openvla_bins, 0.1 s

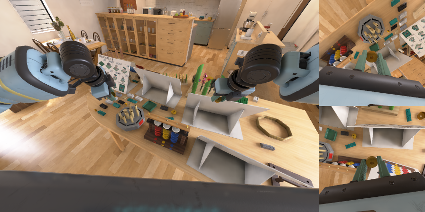R 253 -32 459, 2 33 94, 100 3 -4, 29. L -214 -50 480, 2 34 94, -31 -89 33, 27. Base. Head 3 45. Camera 670, 0 -70 -71

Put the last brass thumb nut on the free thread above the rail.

117 141 132 117 133 136 1 141 132 136 119 119 114 0 128 128 128 128 128
